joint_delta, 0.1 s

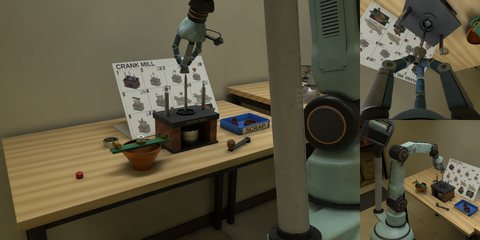R joints -11 -6 102 -4 46 -84, 481 79 290, 43 6 -90, -11 99 1, 11, tips 0 -22 149, 7 6 146, -7 5 146. Torso joints 150. Base. Camera -423 622 431, 82 -48 -31, -51 -86 -1

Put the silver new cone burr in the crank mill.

R507505510513493481489t500509496i497494497m503494497 B500500500
